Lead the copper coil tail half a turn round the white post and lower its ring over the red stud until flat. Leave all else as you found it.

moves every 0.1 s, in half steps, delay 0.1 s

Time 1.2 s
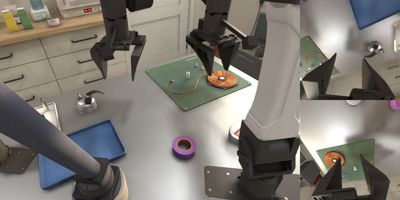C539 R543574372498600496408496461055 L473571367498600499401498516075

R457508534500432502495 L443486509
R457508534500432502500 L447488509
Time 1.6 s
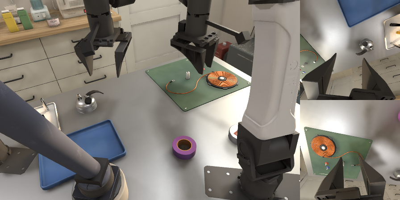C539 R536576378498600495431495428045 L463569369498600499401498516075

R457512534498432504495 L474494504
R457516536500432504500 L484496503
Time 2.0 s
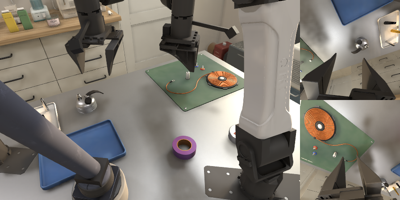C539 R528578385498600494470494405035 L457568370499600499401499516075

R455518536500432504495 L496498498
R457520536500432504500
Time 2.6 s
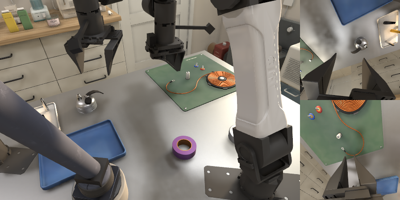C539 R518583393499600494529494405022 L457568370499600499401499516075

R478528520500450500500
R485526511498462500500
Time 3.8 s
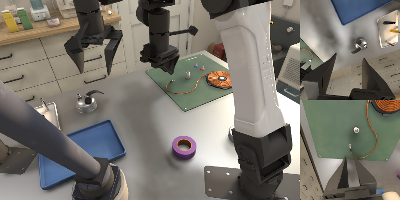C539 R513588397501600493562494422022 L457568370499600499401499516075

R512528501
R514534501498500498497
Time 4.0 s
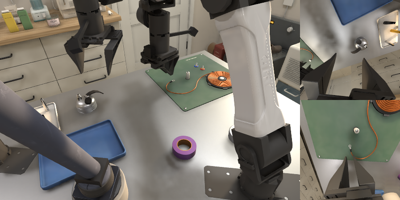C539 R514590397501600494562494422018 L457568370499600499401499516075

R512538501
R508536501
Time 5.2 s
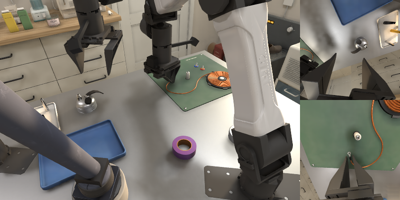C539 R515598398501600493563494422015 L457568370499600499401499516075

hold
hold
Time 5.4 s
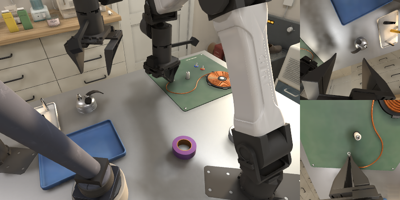C539 R515598398501600493563494422004 L457568370499600499401499516075

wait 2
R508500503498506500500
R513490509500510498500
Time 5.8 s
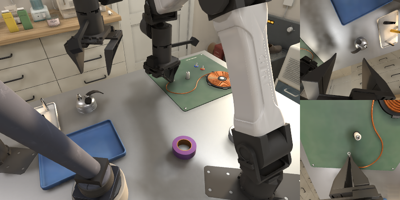C539 R515598398501600493562494422004 L457568370499600499401499516075

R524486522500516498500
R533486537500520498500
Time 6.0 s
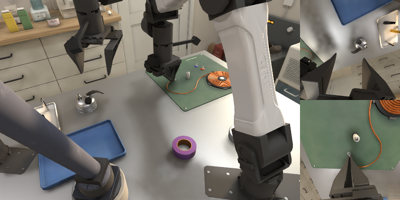C539 R517597398501600493560493420004 L457568370499600499401499516075

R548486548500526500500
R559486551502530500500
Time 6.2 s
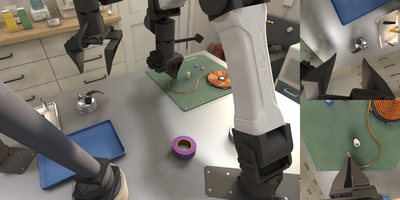C539 R519596401501600493556493418004 L457568370499600499401499516075

R568486548502530500500
R570486542500530498500
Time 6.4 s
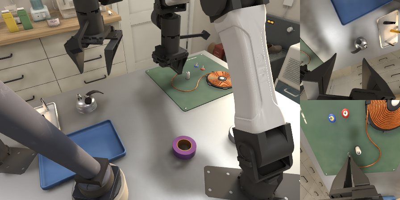C539 R525594406501600493547494412005 L457568370499600499401499516075

R571488536500530498500
R569492532500528498500
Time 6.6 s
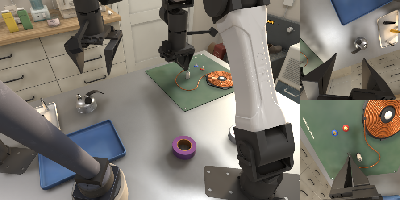C539 R530593410500600493539493408004 L457568370499600499401499516075

R562498527500524500500
R554502524500520500500
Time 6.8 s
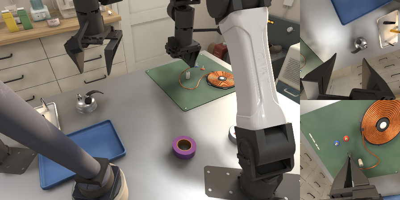C539 R536592412500600493532493405004 L457568370499600499401499516075

R540504519502516500500
R527506514502512500500
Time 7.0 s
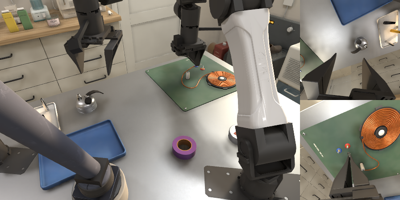C539 R540592414500600493526494404004 L457568370499600499401499516075

R517506509
R509506507
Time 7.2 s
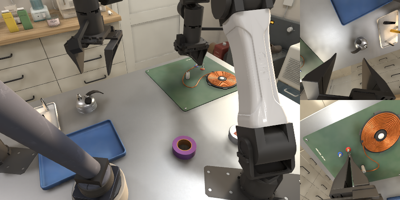C539 R542593415499600494523494403004 L457568370499600499401499516075

hold
hold
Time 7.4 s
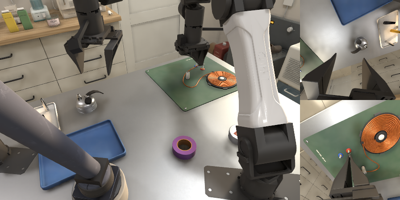C539 R543593415500600494523494403004 L457568370499600499401499516075

R504502504502502500500
hold
hold
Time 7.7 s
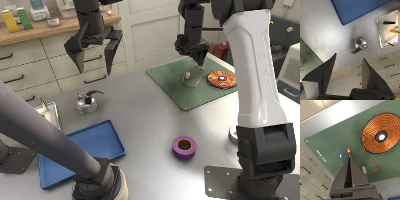C539 R543593416500600494523494403004 L457568370499600499401499516075

hold
R498502500498496502500
R494502501498492504500
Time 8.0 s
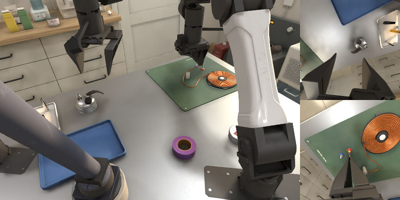C539 R543593416499600494523495403004 L457568370499600499401499516075

R496502500
hold
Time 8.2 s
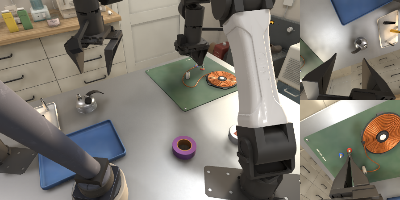C539 R542593416498600494526495404004 L457568370499600499401499516075

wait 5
R500506498498502500500
R500510496498504500500
R502514496496504500500
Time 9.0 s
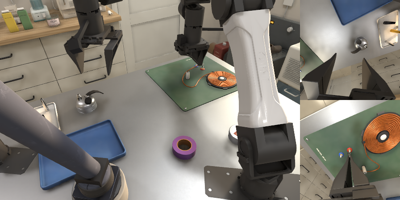C539 R542593416498600494526494404004 L457568370499600499401499516075

R502516496
R500516496
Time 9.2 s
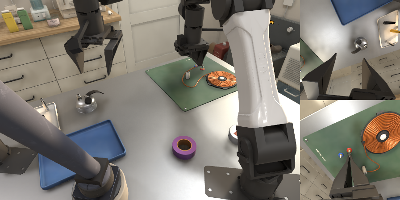C539 R542594415498600493524494403004 L457568370499600499401499516075

R502514496496502500500
R500518496
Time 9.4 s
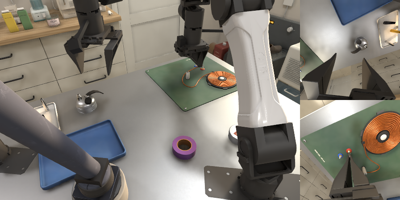C539 R542594415498600493524493403004 L457568370499600499401499516075

R500520496
R500522496
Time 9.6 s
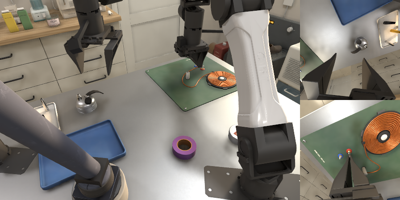C539 R542595415498600492524493403004 L457568370499600499401499516075

R502520496
R500516496500502500500
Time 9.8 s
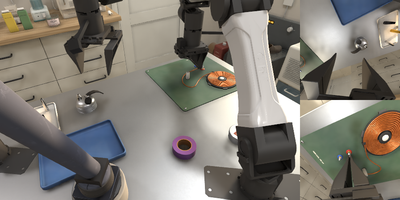C539 R542597415498600492524493403004 L457568370499600499401499516075

R500514496
hold
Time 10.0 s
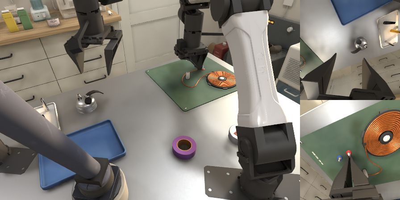C539 R542597415498600493524493403004 L457568370499600499401499516075

hold
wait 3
R502512496498500500510
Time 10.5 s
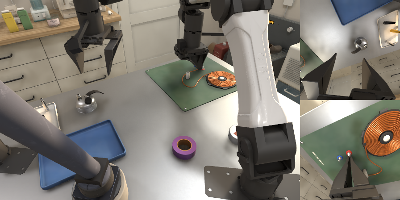C539 R542597415498600493524494403004 L457568370499600499401499516075

hold
hold
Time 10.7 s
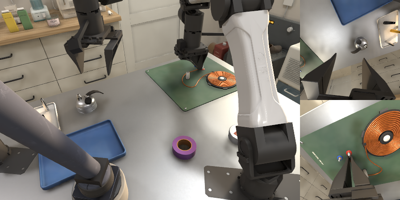C539 R542597415498600493524494403014 L457568370499600499401499516075

hold
R500496498
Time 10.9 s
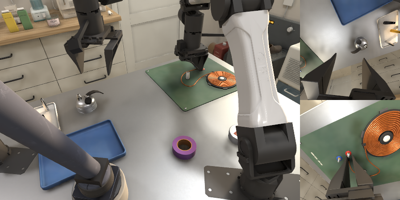C539 R542598415498600493524493403014 L457568370499600499401499516075

R500472500
R501442494500500500518
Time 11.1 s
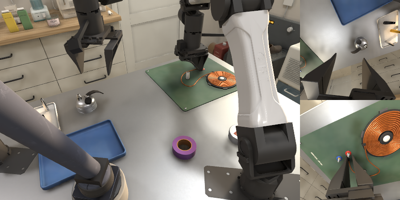C539 R542598415498600493524493403014 L457568370499600499401499516075

R495416486
R495404470502500502536
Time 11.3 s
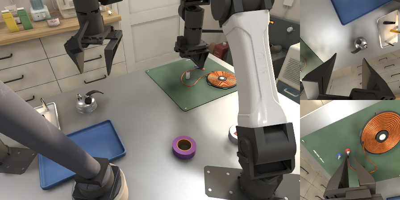C539 R542594415498600492524493403020 L457568370498600499401499516075

R496406458500500502500
R500418454500500500516
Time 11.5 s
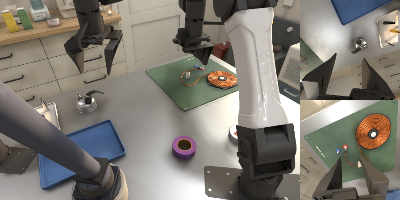C539 R542585411498600491524492403056 L457568370498600499401499516075

R500434454
R501450460502500500505
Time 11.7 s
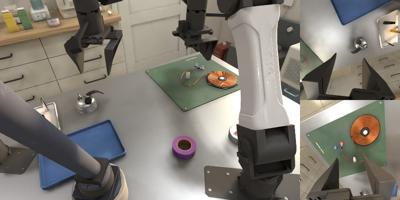C539 R542579408498600491524492403069 L457568370499600499401499516075

R499466464
R500478472
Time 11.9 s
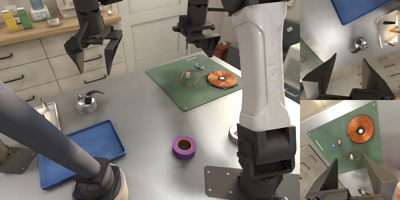C539 R542575405498600493524493403074 L457568370498600499401499516075

hold
R499494490498500500500
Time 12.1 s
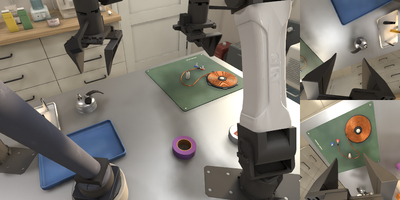C539 R542573403498600493524493403074 L457568370498600499401499516075

hold
hold
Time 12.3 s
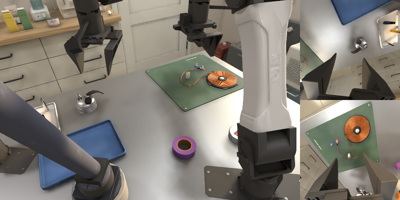C539 R542573402498600492524493403074 L457568370498600499401499516075

hold
hold
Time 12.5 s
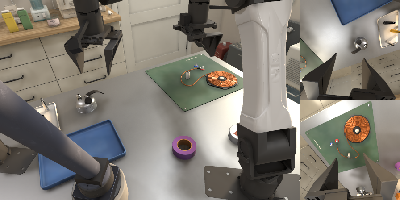C539 R542573402498600492524493403074 L457568370498600499401499516075

hold
hold
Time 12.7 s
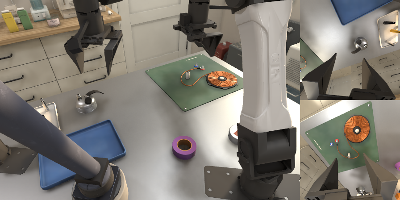C539 R542573402498600492524493403074 L457568370498600499401499516075

hold
hold
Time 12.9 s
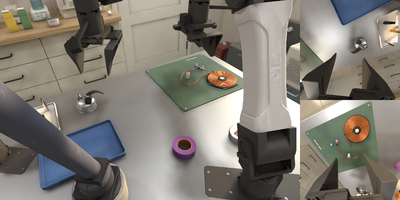C539 R542573402498600492524493403074 L457568370498600499401499516075

done
